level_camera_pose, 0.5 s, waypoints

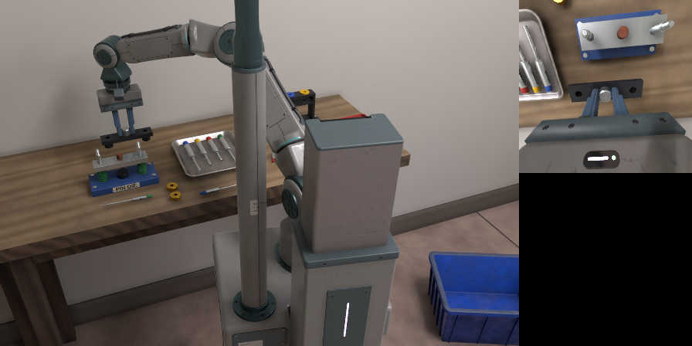R -379 702 1275, 1 100 0, -93 1 -36, 23. Base. Camera 808, -1 56 83, 100 1 0
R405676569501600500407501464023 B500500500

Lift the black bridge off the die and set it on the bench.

R406691568501600500407500464000
